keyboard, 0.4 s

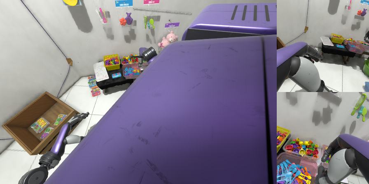R 22 692 791, -17 96 20, 8 -19 98, 7, tips 29 58 195, 31 106 198, 10 76 130, -17 71 116, -37 68 104. L -360 744 141, 61 66 44, 53 8 -84, 168, tips 26 18 216, 37 -182 218, 7 -183 219, -22 -184 213, -49 -181 180. Camera 1093, 1 86 52, 100 -1 0

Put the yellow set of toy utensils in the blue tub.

R> a37 f30 w29 k2 e2 l5
